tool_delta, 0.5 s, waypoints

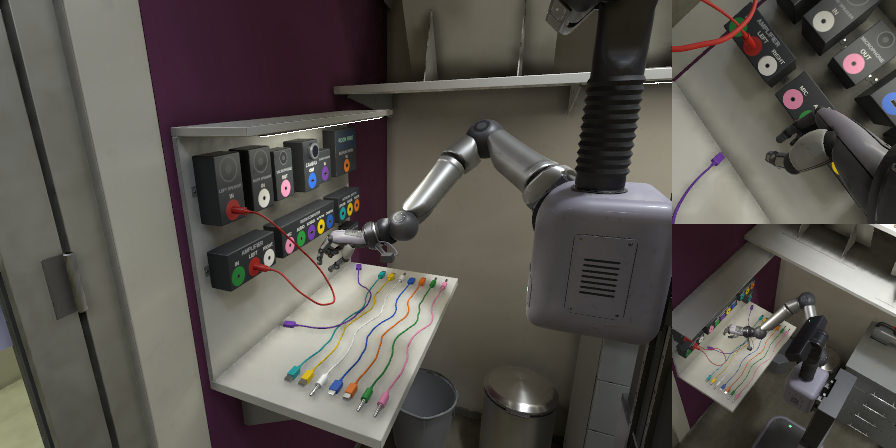R -37 371 880, -54 83 10, -83 -55 11, 8, tips 12 25 105, 13 54 105, 6 36 62, -8 34 56. Base. Camera 534, -1 30 96, 100 4 0

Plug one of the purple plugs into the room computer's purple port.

R512489539495508575501t500500500i500501501m500500500r500500499 B500500500
